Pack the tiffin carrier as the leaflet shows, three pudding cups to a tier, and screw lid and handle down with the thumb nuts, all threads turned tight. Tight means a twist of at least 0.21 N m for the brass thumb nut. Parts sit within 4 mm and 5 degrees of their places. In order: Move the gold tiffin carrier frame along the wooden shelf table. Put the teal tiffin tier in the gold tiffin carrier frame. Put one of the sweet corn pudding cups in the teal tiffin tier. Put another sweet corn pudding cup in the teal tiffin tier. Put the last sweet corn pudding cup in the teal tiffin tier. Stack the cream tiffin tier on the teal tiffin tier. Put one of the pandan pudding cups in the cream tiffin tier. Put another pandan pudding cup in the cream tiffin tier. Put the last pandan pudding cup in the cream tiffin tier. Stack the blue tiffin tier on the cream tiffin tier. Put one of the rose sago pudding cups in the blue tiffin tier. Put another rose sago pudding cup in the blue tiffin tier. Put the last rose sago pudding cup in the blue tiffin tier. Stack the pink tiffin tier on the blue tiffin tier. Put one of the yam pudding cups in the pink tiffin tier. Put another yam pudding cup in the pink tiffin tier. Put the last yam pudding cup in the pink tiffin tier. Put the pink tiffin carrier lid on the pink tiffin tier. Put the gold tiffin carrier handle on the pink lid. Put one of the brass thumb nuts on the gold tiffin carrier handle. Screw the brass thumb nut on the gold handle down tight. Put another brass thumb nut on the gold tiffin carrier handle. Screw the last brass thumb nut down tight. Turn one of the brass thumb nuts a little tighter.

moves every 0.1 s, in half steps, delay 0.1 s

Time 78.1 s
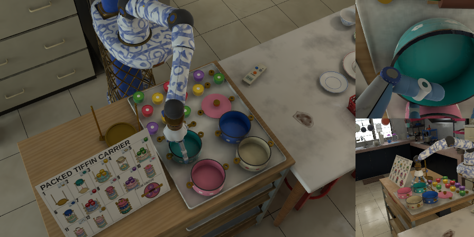C557 R498841443501600500600499499119t500529608i576543644m425542644e502743517

hold
Rt500499498i488497504m512497504
Rt500499498
Rt500499498
hold
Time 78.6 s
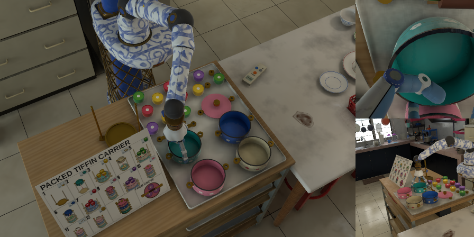C557 R498841443501600500600499499115t500528603i575540644m426540644e502743517

hold
R500478500
R498452501
R493420502500506500500
R484398504502510501500
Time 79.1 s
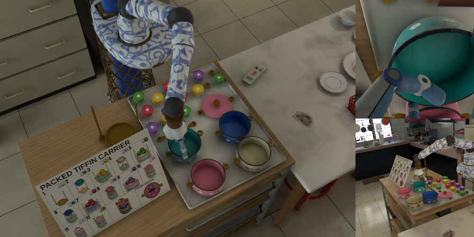C557 R497834443501600500600499498115t500528603i574540644m426540644e502738519

R473390513502512501500e480438525
R462390522500514500500
R454392528500514500500
R449396531502514501500
